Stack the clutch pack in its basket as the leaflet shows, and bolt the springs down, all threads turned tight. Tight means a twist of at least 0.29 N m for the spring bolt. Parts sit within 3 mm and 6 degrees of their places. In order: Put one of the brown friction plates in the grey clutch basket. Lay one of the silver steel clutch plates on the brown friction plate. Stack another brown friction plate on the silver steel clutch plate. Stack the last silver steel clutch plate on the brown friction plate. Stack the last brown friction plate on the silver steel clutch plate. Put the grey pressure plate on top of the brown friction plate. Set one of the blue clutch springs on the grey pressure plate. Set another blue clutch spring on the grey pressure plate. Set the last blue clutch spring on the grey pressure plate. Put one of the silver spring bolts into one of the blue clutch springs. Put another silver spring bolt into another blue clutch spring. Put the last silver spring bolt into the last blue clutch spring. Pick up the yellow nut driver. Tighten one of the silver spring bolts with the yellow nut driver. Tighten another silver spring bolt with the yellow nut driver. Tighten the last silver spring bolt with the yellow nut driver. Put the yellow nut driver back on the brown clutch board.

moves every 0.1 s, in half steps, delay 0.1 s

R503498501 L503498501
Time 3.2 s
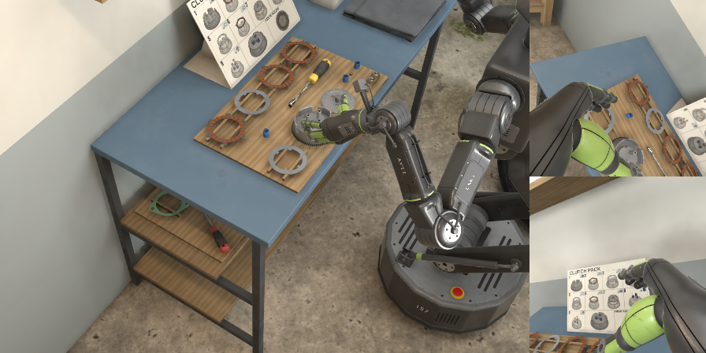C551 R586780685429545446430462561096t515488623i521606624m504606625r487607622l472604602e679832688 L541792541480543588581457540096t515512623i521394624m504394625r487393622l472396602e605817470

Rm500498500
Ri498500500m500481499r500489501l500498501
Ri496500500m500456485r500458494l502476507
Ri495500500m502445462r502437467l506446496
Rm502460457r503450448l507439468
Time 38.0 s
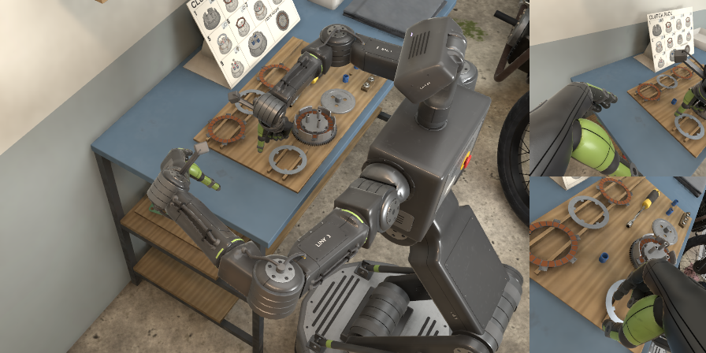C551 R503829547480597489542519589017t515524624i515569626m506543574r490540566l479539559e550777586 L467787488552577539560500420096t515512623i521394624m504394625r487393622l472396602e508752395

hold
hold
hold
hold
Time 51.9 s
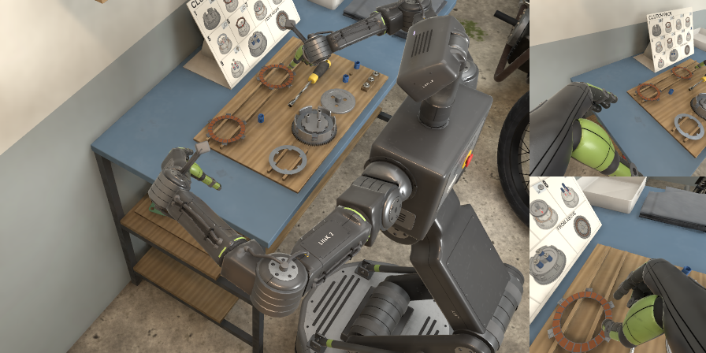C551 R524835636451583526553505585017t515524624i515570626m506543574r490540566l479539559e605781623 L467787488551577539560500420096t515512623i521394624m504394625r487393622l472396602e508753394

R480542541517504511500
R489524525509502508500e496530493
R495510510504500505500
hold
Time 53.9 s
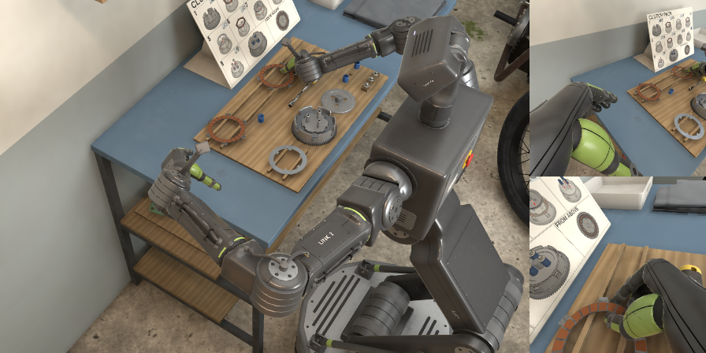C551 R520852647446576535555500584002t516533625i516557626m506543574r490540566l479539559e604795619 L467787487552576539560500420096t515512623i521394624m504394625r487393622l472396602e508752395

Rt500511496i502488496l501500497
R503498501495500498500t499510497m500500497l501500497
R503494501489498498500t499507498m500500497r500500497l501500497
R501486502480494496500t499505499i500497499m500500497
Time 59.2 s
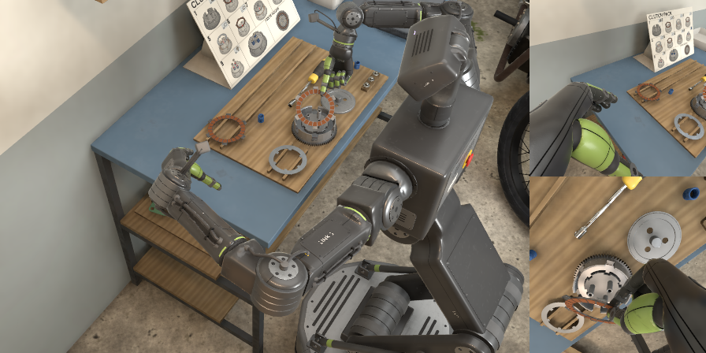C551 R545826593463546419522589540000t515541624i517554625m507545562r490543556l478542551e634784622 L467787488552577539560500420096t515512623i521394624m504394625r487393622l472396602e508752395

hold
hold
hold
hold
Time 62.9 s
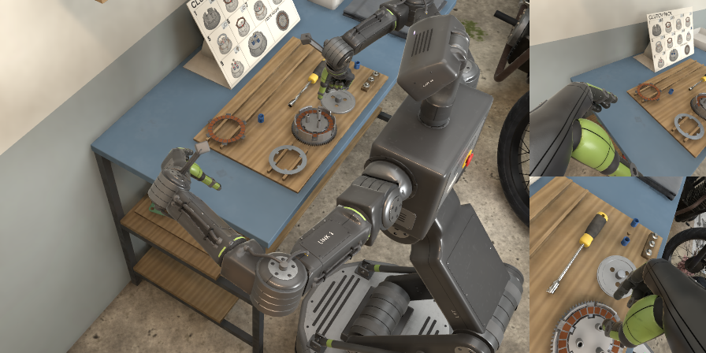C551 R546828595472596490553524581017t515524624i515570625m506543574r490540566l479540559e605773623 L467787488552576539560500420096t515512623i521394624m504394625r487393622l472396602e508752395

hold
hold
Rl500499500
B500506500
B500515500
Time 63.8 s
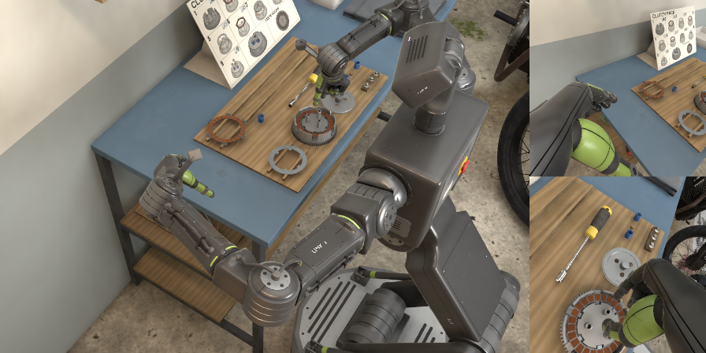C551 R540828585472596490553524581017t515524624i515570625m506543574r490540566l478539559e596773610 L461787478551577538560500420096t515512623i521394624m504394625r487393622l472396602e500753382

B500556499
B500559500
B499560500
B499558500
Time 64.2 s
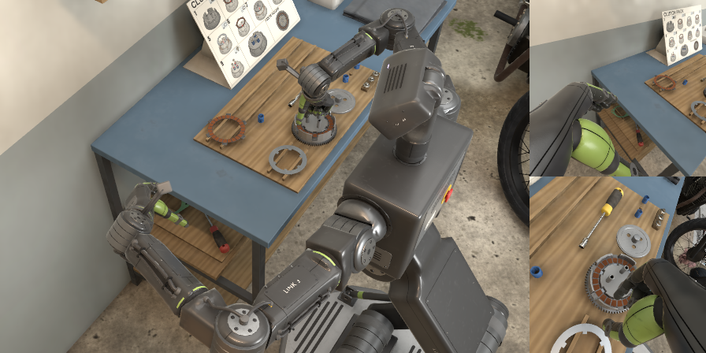C551 R526828564472596490553524581017t515524624i515570625m506543574r490540566l478539559e583773589 L447787457552577539560500420096t515512623i521394624m504394625r487393622l472396602e486752361

B500555499
B500549500
B500542500
B500533500
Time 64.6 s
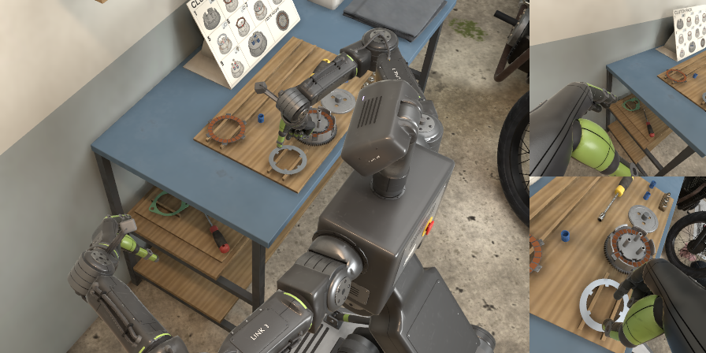C551 R514828544473596490553523581017t515524624i515570625m506543574r490540566l478539559e572773571 L435787437552576539560500420096t515512623i521394624m504394625r487393622l472396602e474752343

B500523499
B500512500
hold
hold
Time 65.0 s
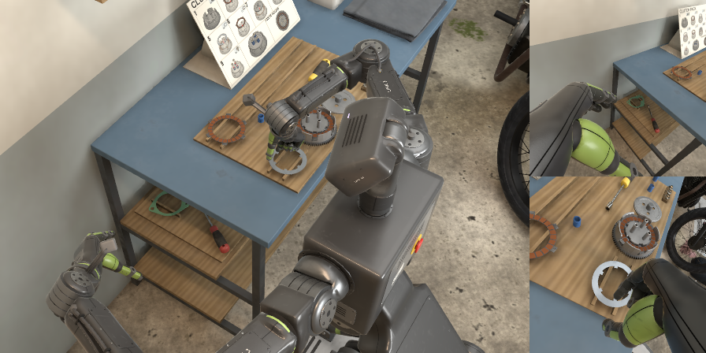C551 R509828537473596491554523581017t515524624i515570625m506543574r490540566l478539559e569773566 L430787430552576539560500420096t515512623i521394624m504394625r487393622l472396602e471752337

hold
hold
hold
hold
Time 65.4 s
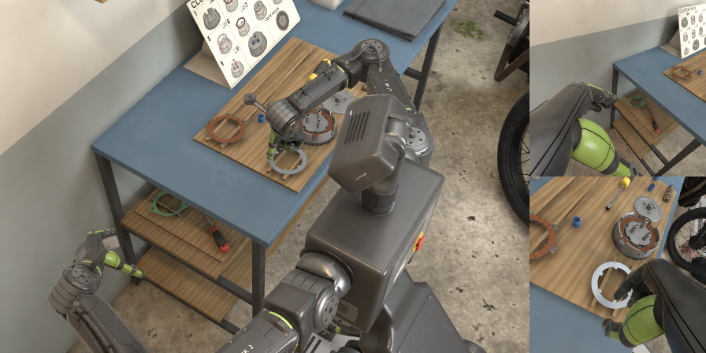C551 R510828538472596490554524581017t515524624i515570625m506543574r490540566l478539559e568773566 L431787431552577538560500420096t515512623i521394624m504394625r487393622l472396602e471752337

hold
hold
hold
R513508513504500499500
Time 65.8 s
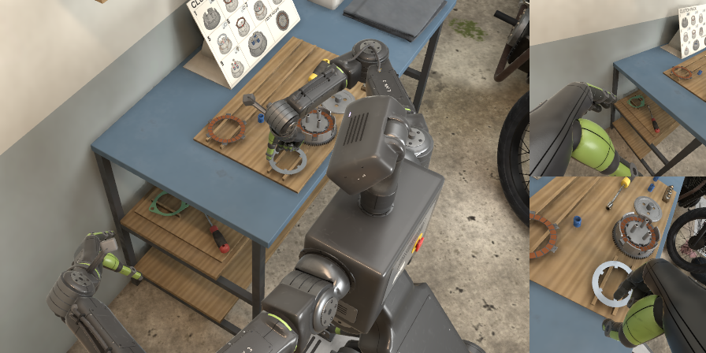C551 R509828537473596490554524581017t515524624i515570625m506543574r490540566l478539559e568773566 L430787430552576539560500420096t515512623i521394624m504394625r487393622l472396602e471752337

R524518528507500496500
R542532547512500492500
R554544564517500488500
R558550569519500487500
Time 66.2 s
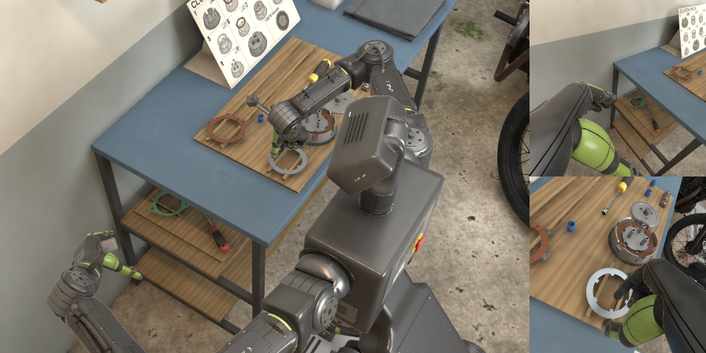C551 R516833545477597497554516583017t515524624i515570625m506543574r490540566l478539559e576775567 L430787430552576539560500420096t515512623i521394624m504394625r487393622l472396602e471752337

R554546564520500489500
R540534548514500493500
R525520530509500495500e517496500
R513508514e506494500
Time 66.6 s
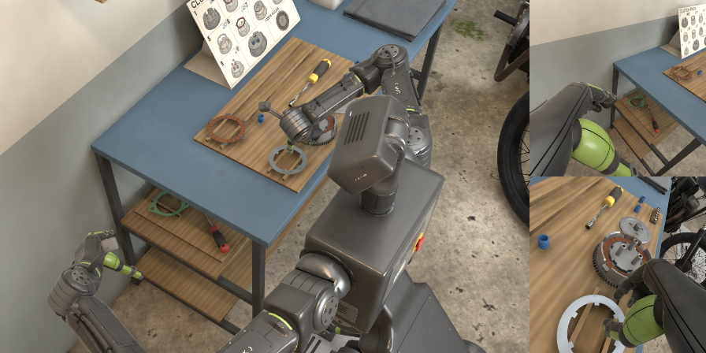C551 R525842557484598507555503584017t515525624i515570625m506543574r490540566l478539559e583778567 L431787431552577539560500420096t515512623i521394624m504394625r487393622l472396602e471752337

hold
hold
hold
R500512506502500499500
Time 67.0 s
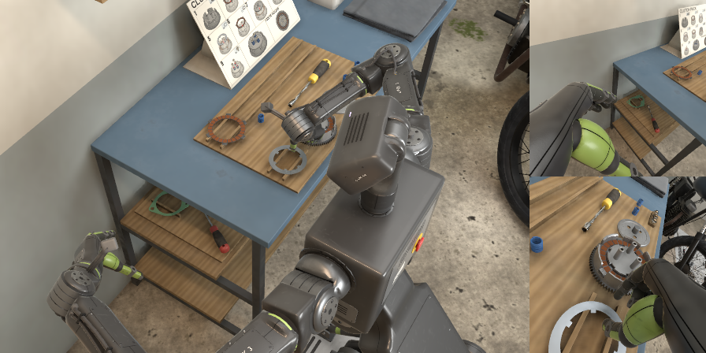C551 R527843559485598509555501584017t515525624i515570625m506543574r490540566l478539559e584777567 L430787431552577539560500420096t515512623i521394624m504394625r487393622l472396602e471752337

R499526511
R501534508
R500532506t500505500i500496500
R501524504
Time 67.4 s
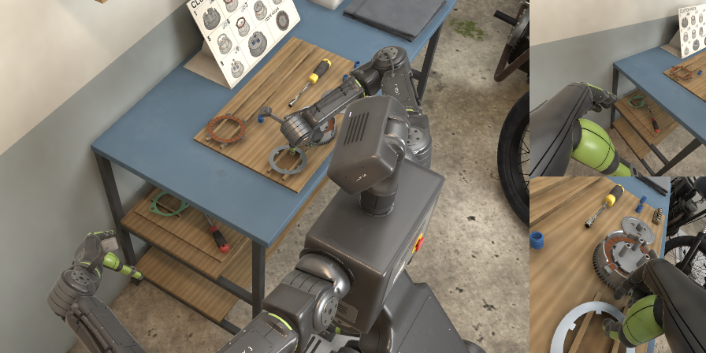C551 R526849560486599510555500584017t515525624i515570625m506543574r490540566l478539559e583779567 L430787431552577538560500420096t515512623i521394624m504394625r487393622l472396602e471752337

R502514499t500505500i500496500
R502506499t500504500i500496500
Rt500504500i500496500
R503500501t500504500i500496500
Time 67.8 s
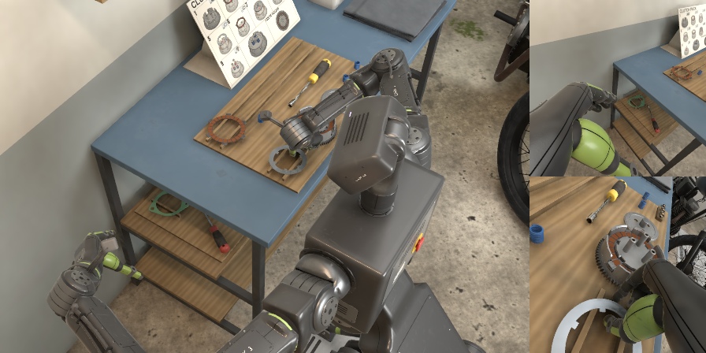C551 R526852561486598510555500584008t515531624i516564625m506544574r490540566l478539559e582781566 L430787430552577539560500420096t515512623i521394624m504394625r487393622l472396602e471752337

Rt500505500i500495500
Rt500505500i500495500
Rt500505500i500495500
Rt500506498i500496499m500500499
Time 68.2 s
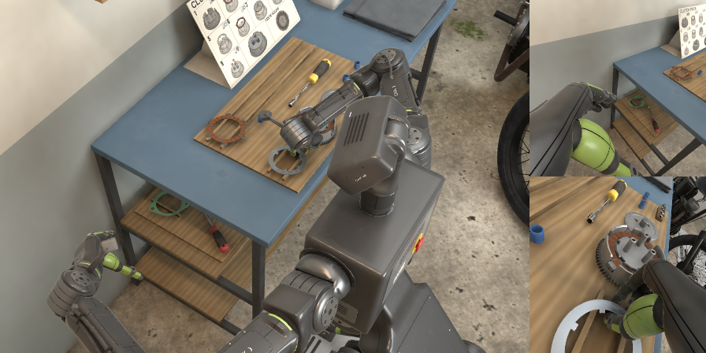C551 R526852561485598510555500584003t515533625i516559626m506544574r490540566l478539559e582781566 L430787430552576539560500420096t515512623i521394624m504394625r487393622l472396602e471752337

Rt500510497i501492497m500500497r500501498l500501498
Rt501513496i502489496r500500497l501500497
Rm500500497l501501497
R502494499494500502500t500503499i500498499m500500497r500500497l501501497
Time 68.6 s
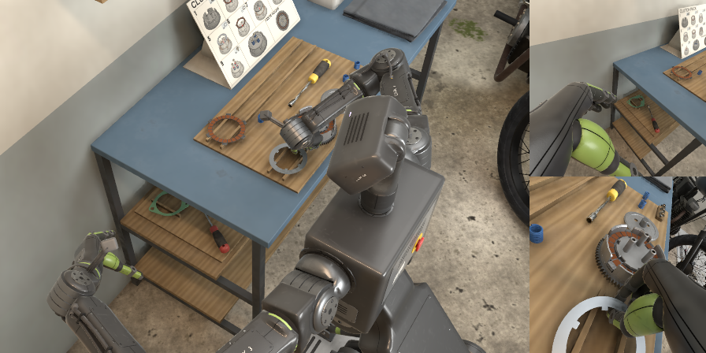C551 R526852561486598510555500584000t515541623i517552624m506544571r490540563l479539557e583781566 L430787431552577538560500420096t515512623i521394624m504394625r487393622l472396602e471752337

R500490500489500504500t500501500i500501500m500500497r500500497
R500484500479498507500m500500497l500500498
R502480499472496510500i500499500m500500497r500501498l500501498
R502478499467496514500
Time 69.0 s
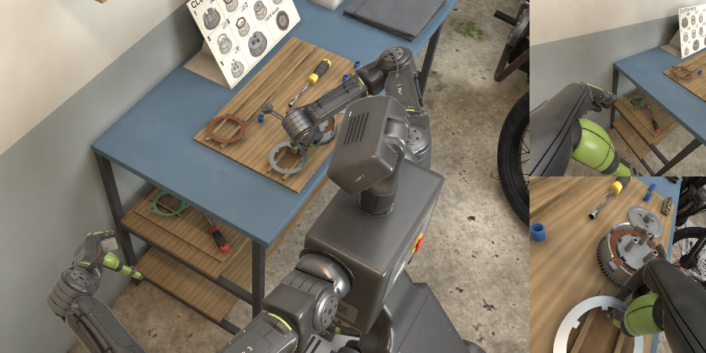C551 R526849560481598495553514583000t515541623i517554624m506544568r490540560l479540554e589778566 L430787431552576539560500420096t515512623i521394624m504394625r487393622l472396602e471752337

R501478502467498514500t500497501i500502502m500500507r500500506l500499506
R501478502466498512500t500501500i500501500m500500507r500499506l500498506
R500478500466496512500t500503499i500499499m500500502r500500502l500500502
R500478500467496514500t500501499i500500499m499500500r500501500l501500500
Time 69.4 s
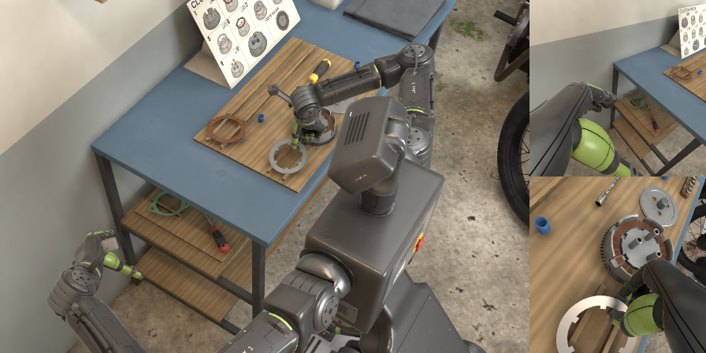C551 R525845559472591470549540577000t515540624i517554624m506544573r490540565l478539558e600775565 L431787431552577539560500420096t515512623i521394624m504394625r487393622l472396602e471752337

R500478500467496514500t500497500i499503500m500500501r500500501l501500501
R500480500468496513500t500494501i499505501l500500502
R500482500472498510500t500494501m500500502l500500501
R500486500479498507500
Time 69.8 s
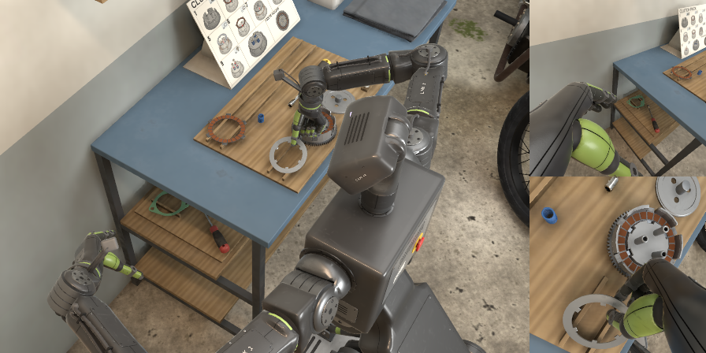C551 R525840559465579450543561566000t515536624i516559625m506544574r490540566l479539559e606774563 L431787431552577539560500420096t515512623i521394624m504394625r487393622l472396602e471752337

R500492500487498505500
R502496499493500504500
hold
R502498499500500500500
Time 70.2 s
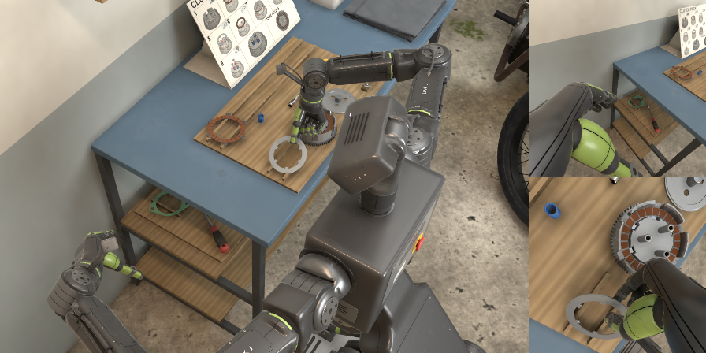C551 R524839559463574445541567562002t515534624i516559625m506544575r490540566l479539559e607774563 L431787431552577538560500420096t515512623i521394624m504394625r487393622l472396602e471752337

hold
hold
R502498499496500501500
R504498501493500504500
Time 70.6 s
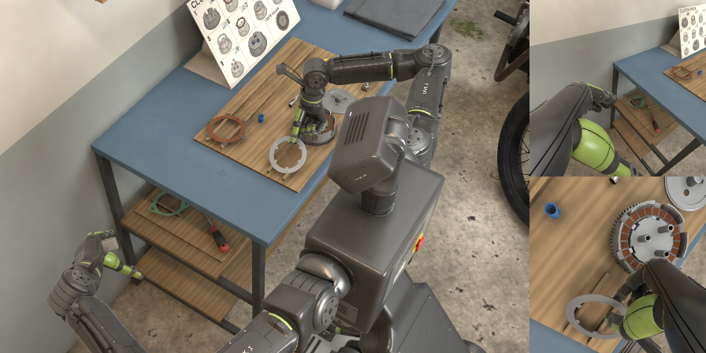C551 R524839558463574444541567562002t515534624i516559625m506544575r490540566l479539559e607774563 L431787431552577538560500420096t515512623i521394624m504394625r487393622l472396602e471752337

R508498504486500509500
R508498506480500511500
R506498506484500510500
R504498505490498508500t500505500i500496500
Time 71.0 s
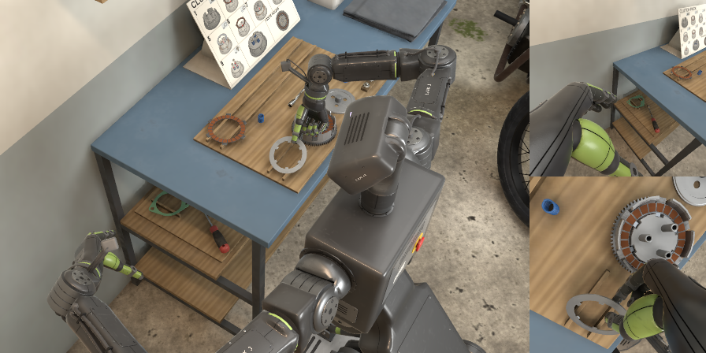C551 R525839559459565437536576554002t515534624i516559625m506544575r490540566l479539559e610774562 L431787431552577538560500420096t515512623i521394624m504394625r487393622l472396602e471752337

R503500503493500504500
R503502503t500505500i501495500
R504502501500500500500t500504500i501495500
R502498499t500504500i501495500
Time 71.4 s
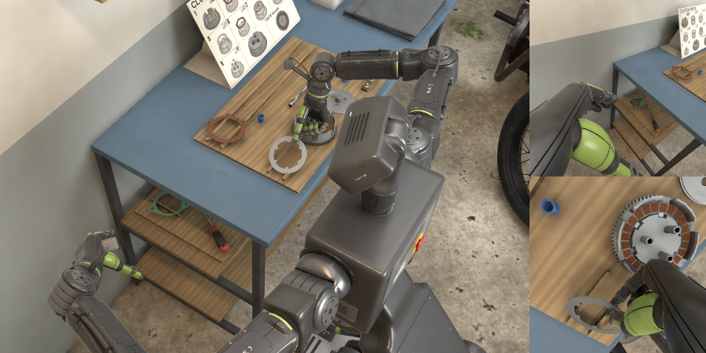C551 R526839560457562434534579551000t515540624i516555626m506544575r490540566l479539559e611774561 L431787431552577538560500420096t515512623i521394624m504394625r487393622l472396602e471752337

R499482496498500501500t500503499i500496499
R496462493497500503500t501511496i502488495m500500497r500500498l500500498
R494436487493500504500t502519491i503481490r500500497
R491416486489500506500t503521490i504480490m500500497r500500497l501500497
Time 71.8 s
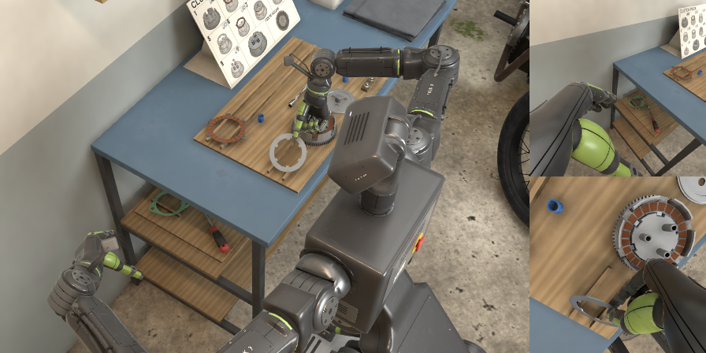C551 R525832558456559432533581549000t515541624i518552625m506544572r490540564l479539558e612773561 L431787431552577538560500420096t515512623i521394624m504394625r487393622l472396602e471752337

R500422500490498508500t502522490i502479490m500500497r500500497
R514440523490498508500t503521491m500500497r500500497l501501498
R533468552491496505500m500500497r500500497l500500498
R545490576493496504500i502480490m500500497r500500497l500500498
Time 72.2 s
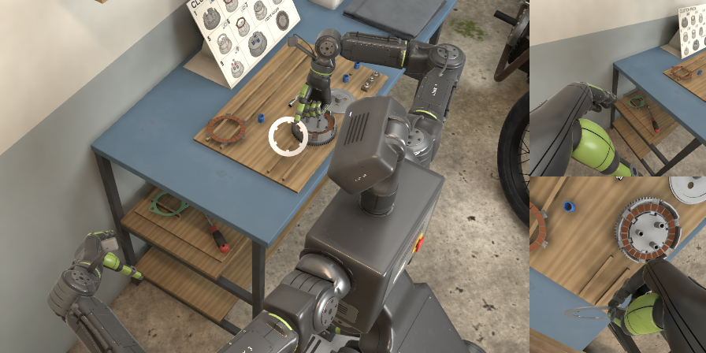C551 R526819561454553429529585544000t514542623i518552625m506544569r490540561l479540555e614772560 L431787430552577539560500420096t515512623i521394624m504394625r487393622l472396602e471752337

R551504588495496504500
R555506593495496504500t505520491m501500497r500501498l500501498
R554506589495496504500
R550508584497496503500m500500497r500501498l500501498e484498510
